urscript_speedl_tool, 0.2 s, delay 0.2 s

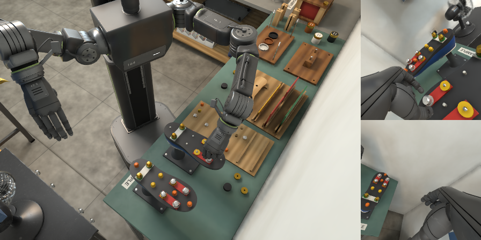R -285 539 361, 0 100 0, 52 0 -85, 81, tips 13 -10 103, 18 89 104, 3 90 105, -11 90 102, -24 88 86. L 113 794 398, 0 100 0, 62 0 79, 17, tips 12 -19 104, 13 -60 105, 6 -37 62, -8 -34 55, -18 -33 50. Base. Camera 1015, 1 83 55, 100 -2 0

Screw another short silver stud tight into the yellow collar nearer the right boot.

speedl(in_tool([0.002, -0.002, -0.001, 0.00, 0.00, 0.00]), a=5) # right
rq_move(0) # right
set_thumb([0.000, 0.000, 0.000]) # right
set_index([0.000, 0.000, 0.000]) # right
set_middle([0.000, 0.000, 0.000]) # right
set_ring([0.000, 0.000, 0.000]) # right
set_little([0.000, 0.000, 0.000]) # right
speedl(in_tool([0.103, 0.207, -0.010, 0.00, 0.02, -0.35]), a=5) # left
rq_move(200) # left
set_thumb([0.000, 0.000, 0.000]) # left
set_index([0.000, 0.000, 0.000]) # left
set_middle([0.000, 0.000, 0.000]) # left
set_ring([0.000, 0.000, 0.000]) # left
set_little([0.000, 0.000, 0.000]) # left
set_base([0.000, 0.000, 0.00])
